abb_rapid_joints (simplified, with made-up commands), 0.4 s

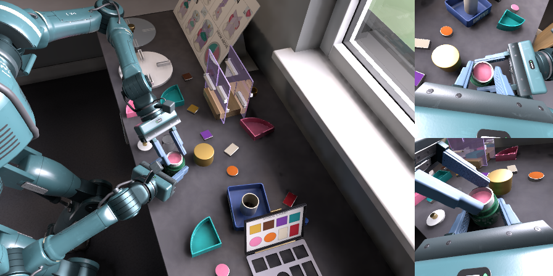R joints 6 2 -27 107 -139 51 -37, 458 68 770, 50 79 -36, 84 -54 0, 57. L joints 62 51 -80 122 -133 45 30, 457 69 813, 48 -55 -68, -75 -66 0, 43. Torso joints 288. Base. Camera 510 -493 1631, 4 61 -79, 100 1 5
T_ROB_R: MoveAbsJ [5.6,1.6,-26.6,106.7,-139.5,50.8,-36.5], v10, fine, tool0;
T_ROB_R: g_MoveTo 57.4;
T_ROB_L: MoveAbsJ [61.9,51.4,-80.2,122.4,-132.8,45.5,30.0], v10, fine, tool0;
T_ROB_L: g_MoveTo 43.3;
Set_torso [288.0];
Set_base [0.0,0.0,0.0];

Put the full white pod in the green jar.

T_ROB_R: MoveAbsJ [5.7,1.6,-26.6,106.7,-139.6,50.9,-36.3], v10, fine, tool0;
T_ROB_R: g_MoveTo 47.9;
T_ROB_L: MoveAbsJ [61.9,51.2,-80.3,122.2,-132.8,45.8,29.9], v10, fine, tool0;
T_ROB_L: g_MoveTo 53.3;
Set_base [-0.2,0.0,0.0];
